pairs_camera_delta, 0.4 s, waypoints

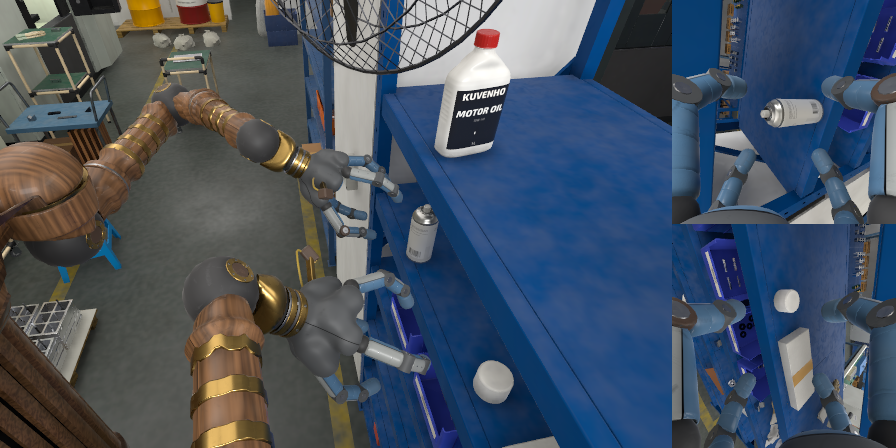R 78 180 610, 73 37 58, 56 16 -81, 114, tips 0 -68 179, 66 0 179, 0 66 179, -66 0 179. L 87 -39 863, 84 43 33, -28 87 -42, 113, tips 0 67 178, 66 0 179, 0 -66 179, -65 0 179. Camera 746, -1 -76 -65

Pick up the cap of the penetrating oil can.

R: position x=+91 y=+29 z=+52 rotation rx=-2.1 ry=+10.3 rz=-16.4 grip=+1 thumb thumb_x=+0 thumb_y=+1 thumb_z=-1 index index_x=+2 index_y=+0 index_z=+0 middle middle_x=+0 middle_y=+2 middle_z=+0 ring ring_x=-2 ring_y=+0 ring_z=+0 | L: position x=+17 y=-3 z=+131 rotation rx=+5.5 ry=+28.4 rz=-2.3 grip=+3 thumb thumb_x=+0 thumb_y=+1 thumb_z=+0 index index_x=+3 index_y=+0 index_z=+0 middle middle_x=+0 middle_y=-3 middle_z=+0 ring ring_x=-3 ring_y=+0 ring_z=+0
